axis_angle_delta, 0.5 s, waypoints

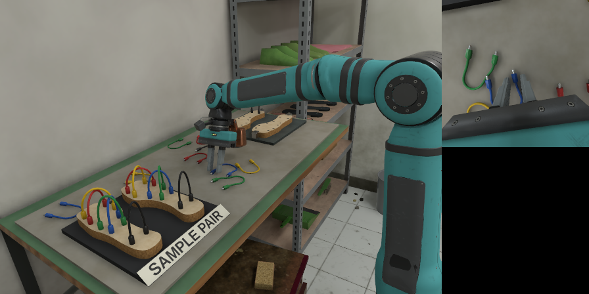R 626 -48 23, -4 33 -94, 99 12 0, 22. Camera 47 670 490, 56 -73 -39, -81 -58 -6

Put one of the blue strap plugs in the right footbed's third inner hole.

position: 0.0 0.0 -0.1; gripper: 0.0
